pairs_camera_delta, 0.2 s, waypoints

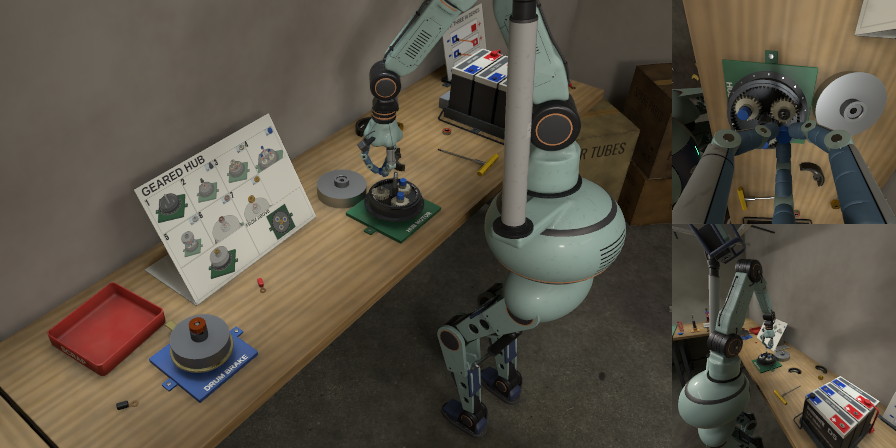R 119 -142 1741, 2 77 64, -41 -58 71, 13, tips 0 -15 146, 13 7 145, -12 6 145. Base. Camera 1133, -1 -77 -63

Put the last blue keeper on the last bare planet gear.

position x=+0 y=+2 z=+2 rotation rx=-0.3 ry=+0.0 rz=+0.0 grip=-13 thumb thumb_x=+0 thumb_y=+9 thumb_z=-4 index index_x=-12 index_y=-7 index_z=-7 middle middle_x=+11 middle_y=-6 middle_z=-6
